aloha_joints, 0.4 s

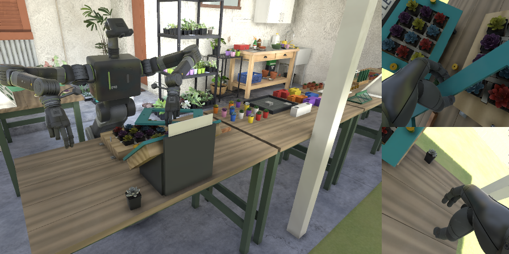R joints 125 70 -118 94 84 -55 26, 550 -420 162, 1 0 -100, 100 0 1, 57, tips 15 11 125, 24 82 125, 6 83 126, -10 40 66, -21 39 60. L joints 121 33 -122 103 85 -38 37, 527 76 118, -2 2 -100, -79 61 2, 33, tips 15 -22 125, 24 -69 125, 6 -70 124, -10 -43 55, -22 -42 51. Torso joints 231. Base. Camera 1520 -559 627, -72 56 -41, 61 80 3
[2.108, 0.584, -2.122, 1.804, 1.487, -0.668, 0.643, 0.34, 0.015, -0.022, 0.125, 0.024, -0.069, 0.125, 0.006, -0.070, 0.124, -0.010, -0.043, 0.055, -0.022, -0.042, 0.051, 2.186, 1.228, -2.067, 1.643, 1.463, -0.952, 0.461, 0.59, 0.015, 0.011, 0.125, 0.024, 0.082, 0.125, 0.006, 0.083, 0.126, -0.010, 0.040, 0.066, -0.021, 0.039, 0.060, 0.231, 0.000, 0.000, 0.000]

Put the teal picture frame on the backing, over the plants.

[2.118, 0.334, -2.111, 1.730, 1.342, -0.829, 1.198, 0.19, 0.019, -0.060, 0.110, 0.021, -0.050, 0.119, 0.005, -0.052, 0.118, -0.010, -0.044, 0.055, -0.021, -0.041, 0.051, 2.185, 1.228, -2.068, 1.645, 1.462, -0.951, 0.462, 0.59, 0.015, 0.011, 0.125, 0.024, 0.082, 0.125, 0.006, 0.083, 0.126, -0.010, 0.041, 0.066, -0.021, 0.039, 0.059, 0.231, 0.000, 0.000, 0.000]
